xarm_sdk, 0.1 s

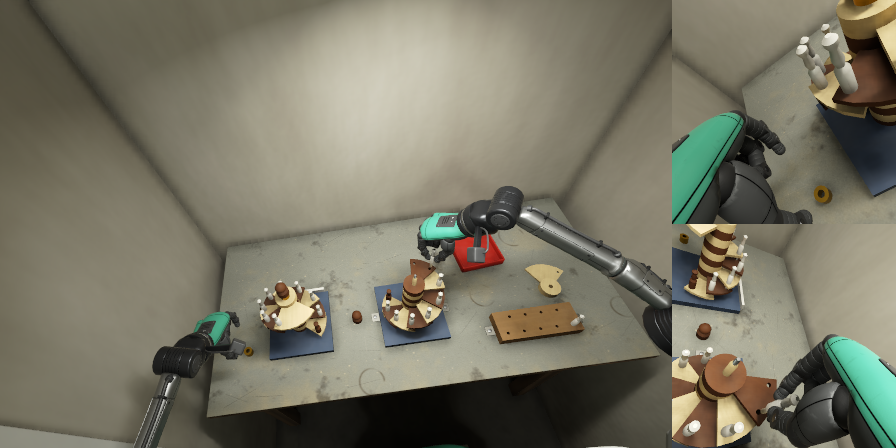R 546 -50 1067, -5 1 -100, 58 82 -1, 0, tips 15 35 124, 16 55 125, 6 45 63, -10 42 56, -22 42 51. L 468 449 961, 0 -6 -100, -100 0 0, 42, tips 16 -8 124, 15 -85 125, 6 -44 74, -10 -40 66, -22 -39 59. Base. Camera 158 139 1741, 62 2 -79, -11 -99 -12
right.set_servo_cartesian([546.5, -49.7, 1067.3, -179.2, -2.6, 144.8])
right.set_gripper_position(3)
right.move_thumb(15.0, 34.7, 123.9)
right.move_index(16.1, 55.4, 125.1)
right.move_middle(6.4, 44.8, 62.6)
right.move_ring(-9.9, 42.1, 55.9)
right.move_little(-21.9, 42.0, 50.6)
left.set_servo_cartesian([467.9, 448.8, 960.8, 179.8, -3.2, -90.1])
left.set_gripper_position(371)
left.move_thumb(15.6, -7.8, 124.2)
left.move_index(15.3, -85.5, 125.3)
left.move_middle(6.3, -43.8, 74.4)
left.move_ring(-9.8, -40.1, 65.9)
left.move_little(-21.6, -39.1, 59.2)
base.move(0.0, 0.0, 0.0)

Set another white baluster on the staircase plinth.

right.set_servo_cartesian([546.0, -50.1, 1066.8, -179.2, -2.7, 144.9])
right.set_gripper_position(0)
right.move_thumb(16.0, 46.8, 120.1)
right.move_index(18.1, 42.6, 120.2)
right.move_middle(6.4, 44.9, 63.2)
right.move_ring(-10.4, 41.7, 56.5)
right.move_little(-21.5, 42.0, 50.5)
left.set_servo_cartesian([467.0, 449.9, 919.6, 179.8, -3.1, -90.3])
left.set_gripper_position(372)
left.move_thumb(15.5, -7.8, 124.2)
left.move_middle(6.3, -43.8, 74.5)
left.move_ring(-9.8, -40.2, 65.5)
left.move_little(-21.4, -39.1, 59.2)
